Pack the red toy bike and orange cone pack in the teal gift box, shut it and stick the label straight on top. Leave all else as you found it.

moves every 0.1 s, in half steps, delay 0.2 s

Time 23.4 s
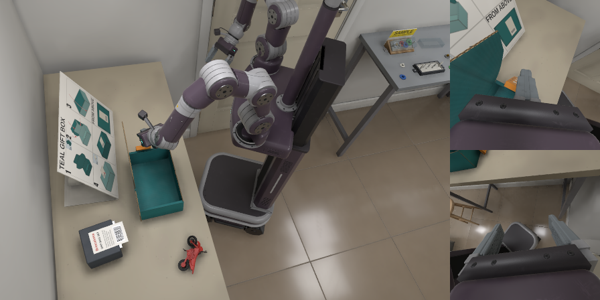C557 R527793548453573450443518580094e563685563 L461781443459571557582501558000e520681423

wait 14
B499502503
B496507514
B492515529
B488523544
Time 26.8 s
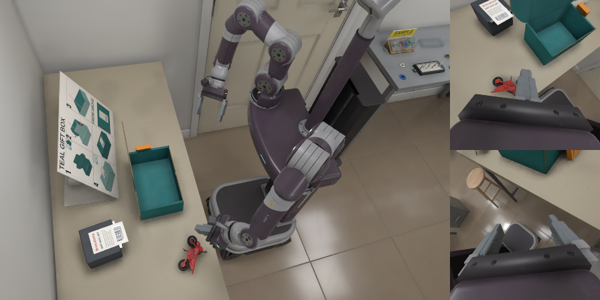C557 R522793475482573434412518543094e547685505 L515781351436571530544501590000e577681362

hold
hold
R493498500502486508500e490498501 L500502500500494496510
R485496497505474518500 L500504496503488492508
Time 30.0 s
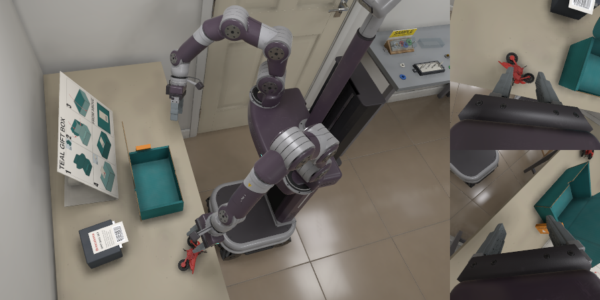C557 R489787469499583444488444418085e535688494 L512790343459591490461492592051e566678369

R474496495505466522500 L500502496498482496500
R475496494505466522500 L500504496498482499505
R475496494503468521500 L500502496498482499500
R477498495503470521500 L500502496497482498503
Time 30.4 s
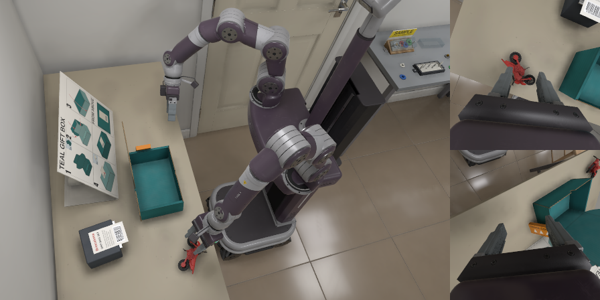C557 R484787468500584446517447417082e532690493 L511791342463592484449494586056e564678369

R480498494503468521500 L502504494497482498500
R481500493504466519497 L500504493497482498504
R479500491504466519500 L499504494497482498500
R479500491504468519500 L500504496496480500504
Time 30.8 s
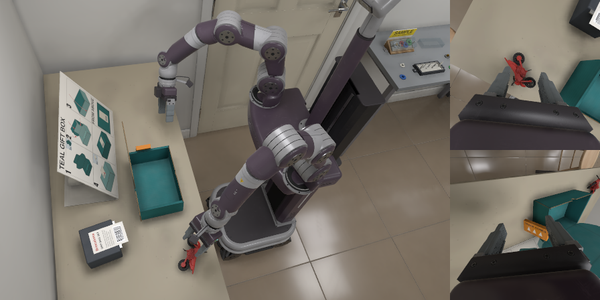C557 R479787467499585448543453423081e530692492 L511792340467592478438497578063e562679371

R480502490504466519500 L500504496496480500500
R483502489504466519500 L500502496496482500503
R483504489504466519500 L500504493496482500500
R481504488504466519500 L500504493496482500503
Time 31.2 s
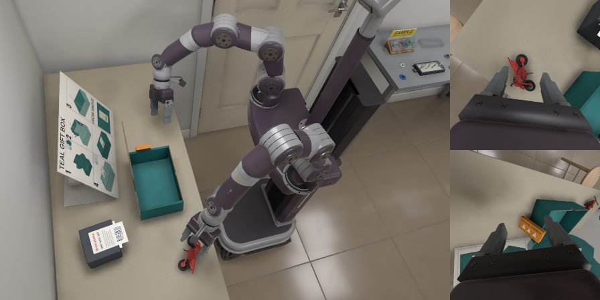C557 R474787465500587451567463435079e527694490 L511794339471591471428499569070e560681372

R481504488503466518500 L499504494494482501500
R483506486503466518500 L499504494494482501504
R484506485504466517500 L500504496494482501500
R482508484504466517500 L500502496496482502503
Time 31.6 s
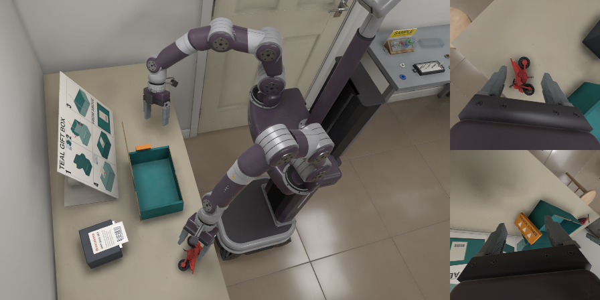C557 R470789462501588453585475454079e525697488 L510795338476590464419501559077e558683373

R482508484503466518500 L499502494495482504500
R483508482503466518500 L502504494493482503504
R485508483504464517500 L500504496493482503500
R485508483504464517500 L500504496493482503503
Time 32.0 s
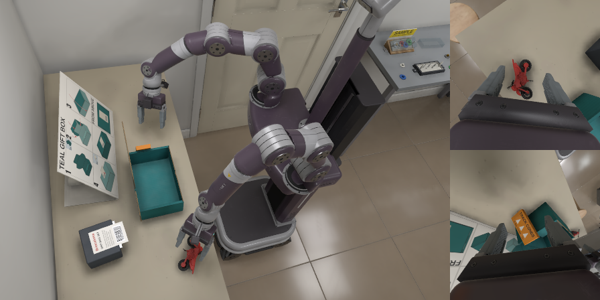C557 R466791458501589455596487477079e522700486 L510796337479588458412502548084e557685375

R483510482504466517500 L499502494493482503500
R482508484504466517500 L499502494493484503504
R485508483504466517500 L499502494492484505500
R486508484503466518500 L500502493492484505503
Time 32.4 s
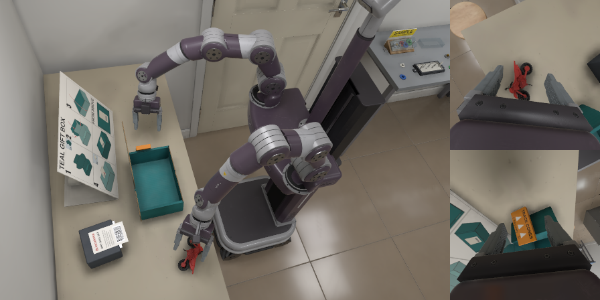C557 R463793455502591458600497499079e519704483 L509797336483586452407502537087e554688376

R485508483503464518500 L499502494491484506500
R486508484502466516500 L500502496492486505500
R490504489501480510500 L501500498495490504500
R497500498
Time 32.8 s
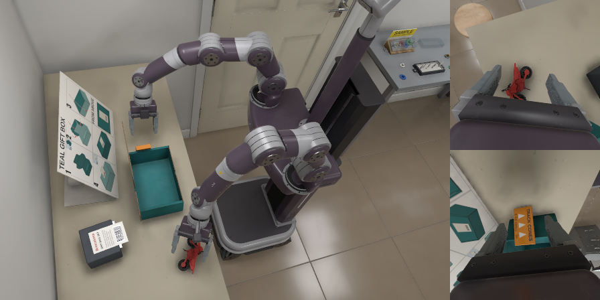C557 R459795451502592460596510528079e517707481 L509798334486583445403501525094e552690377

hold
R503498502500500500500
hold
R501500498 L501504498
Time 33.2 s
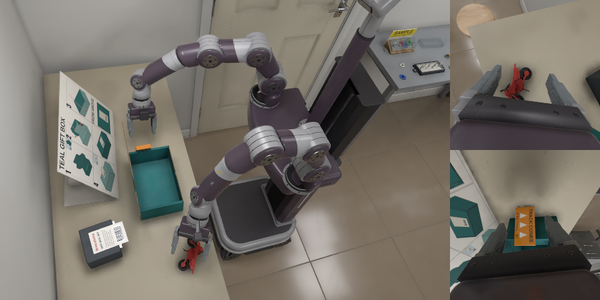C557 R458795450501592461594513533079e516708480 L509798334487582444402500522094e552691378

R501508484502500501500 L499524490500498500500
R501516469502498501500e487504480 L497548482501496498500e490520494
R499522464502498501500e485506479 L497558479500496500500e474552481
R500524467502498501500e486508481 L496558481500496500500
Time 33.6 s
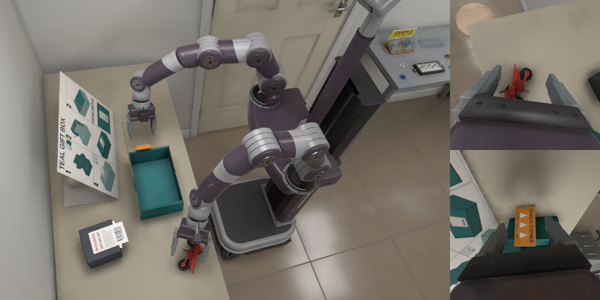C557 R458797448501592461593513534079e516709479 L509801333488582444402500521094e551693377

R503526473e487512482 L497550486
R504526479 L498544492
R504524486 L500536496
R504518491 L501526498
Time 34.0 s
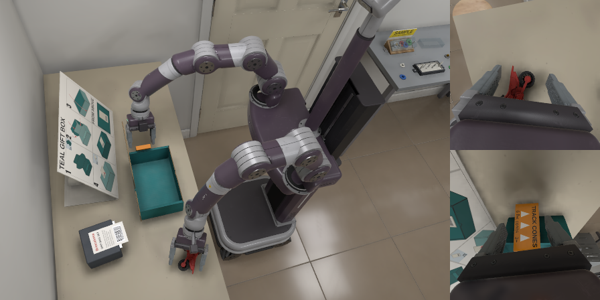C557 R458802442502593462593512535079e513710475 L507813329490582444402501518094e546703373

R502510497 L500512500
hold
R502498501
R502498501499500502460 L502498501500500500460
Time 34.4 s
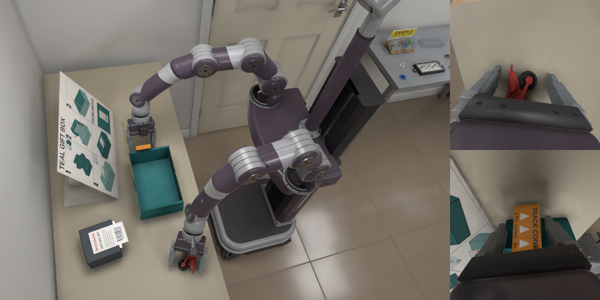C557 R458806440502593462593513535079e512713473 L507818328490582444402501519094e544709372

R502498501499500502460 L502498501500500500460
R502498501500500500460 L502498501500500500460
R500502500500500500490 L502498501500500500490
R498504499501500503490 L500500500500500500490
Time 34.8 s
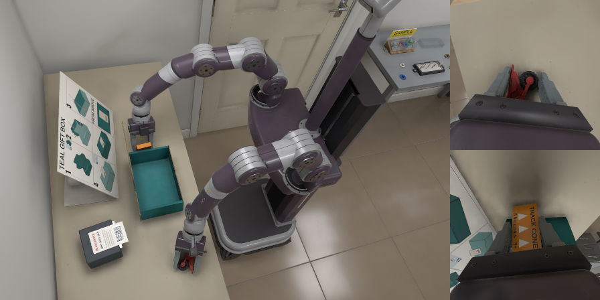C557 R458805440502592462593513535055e512713474 L507818328490582444402501519059e544709372

R498504499501500503490 L500498500500500500490
hold
hold
hold
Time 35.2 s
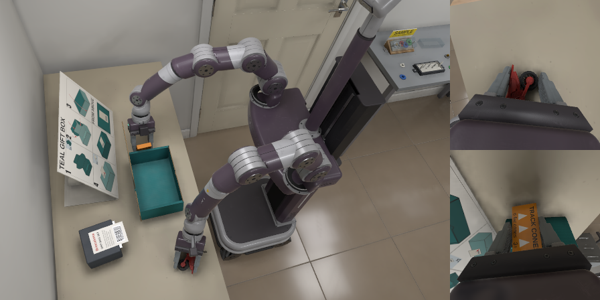C557 R458805440502593462593512535055e512713473 L507818328490582444402501519058e544709372

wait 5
L501500503
hold
hold
L500498500
hold
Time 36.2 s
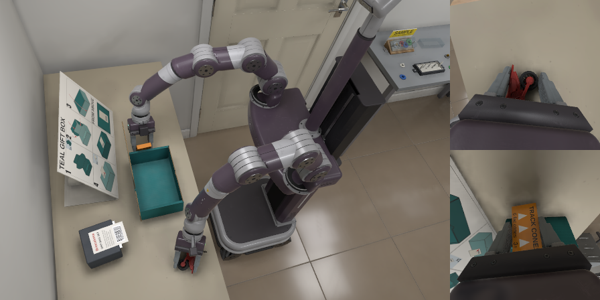C557 R458805440502593462593512535055e512713473 L507818329490582444402501519058e544709372

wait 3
Re478480498
R499504502 L502496501
R500476512 L502466501
R501436524 L502424501
R507428526505494508500 L502418504500510500500
R513452520516484512500 L500442507500526500500
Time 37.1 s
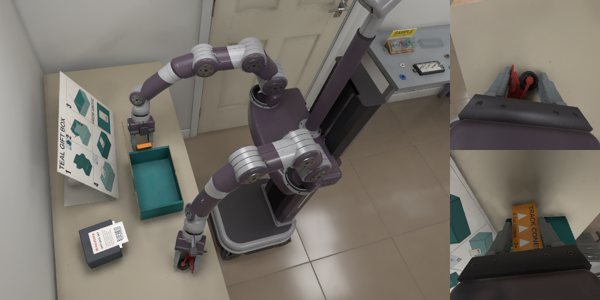C557 R458804441502593462593512535054e512712474 L507816328490582444402500519058e545707373

R516476512522476517500 L496464507500536500500
R513480509526474519500 L493472507500538500500
R512480508524474518500 L495472508500536500500
R513480509521474518500 L496472509500536500500
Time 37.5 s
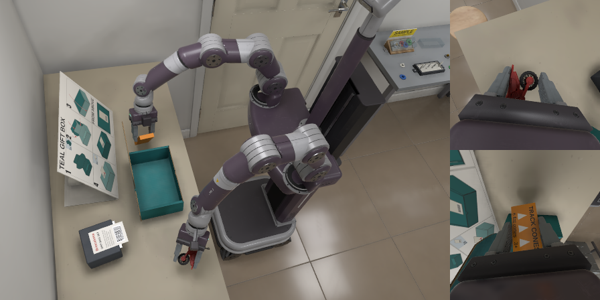C557 R460794445497595470588517544054e518702474 L506803330481582446406500534058e551696374

R513480509521472518500 L495472511502536501500
R513480509520472517500 L495472511502538501500
R511480505519472519500 L495474511500538500500
R511482502517472518500 L494476513500538500500
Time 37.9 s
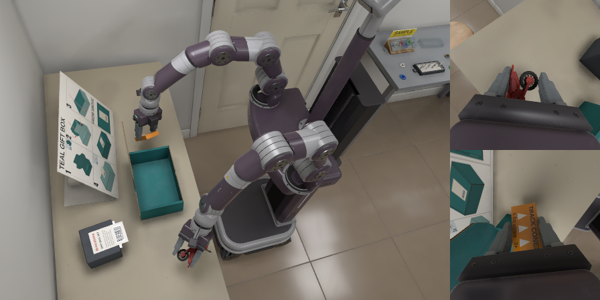C557 R462790447487598484575520563054e524695471 L505797331467582453418500557058e559691374

R512484500515470517500 L492478516500538500500
R510484499515470517500 L491480518500538500500
R510484495513470518500 L491482521500538500500
R511486490511468516500 L491484521502536501500
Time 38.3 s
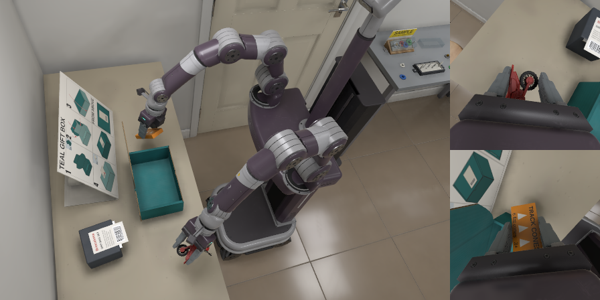C557 R464787447477597493557520579054e530691470 L503793334456582464437500577058e567690375

R509488489511468516500 L491486521502536501500
R509488487511466516500 L490488522500536500500
R508490484509466515500 L491490525499538502500
R509492479507466514500e510498499 L489492528499538502500e510514499
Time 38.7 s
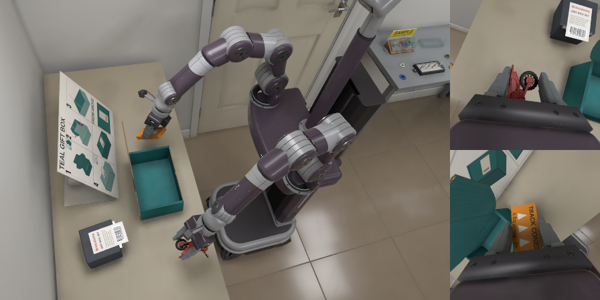C557 R466784446466594495535518592054e535688469 L501790338448582477459500591058e575694377

R507494478506466513500 L486494529500538500500e497506493
R507494478505466515500 L486496529500538500500e490502489
R506496475503464514500e509500501 L488498530502538501500e489504488
R507494474502464511500e504500500 L488496530502536501500e484502488
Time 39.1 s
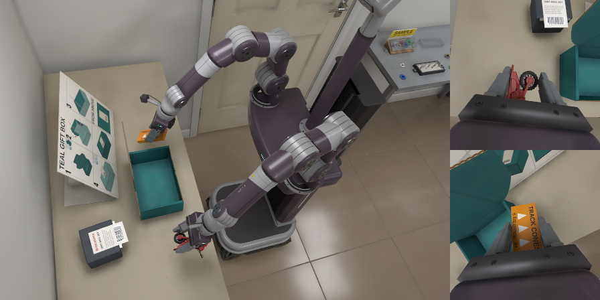C557 R467783442458590491510515598054e539687469 L499788344443582491486501599058e577697378

R508496472502464511500e502502501 L488498530500538500500e484504488
R507498471500464512500 L488500533500538500500
R505498470500462512500 L489498531500538500500
R507498471498462511500e435444472 L489498531500536500500e483512489
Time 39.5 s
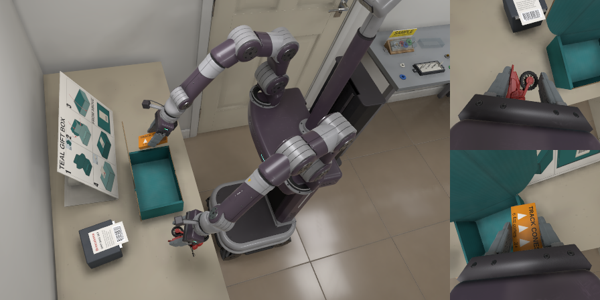C557 R468782436454587482483512598054e541687469 L496788350443582507513500599058e574697375

R509498470495462508500e421434471 L491496530502536501500
R520510454488452504500 L486496529502538501500
R529526447488448500500 L488506530500538500500
R519508460492456505500 L491496530500536500500
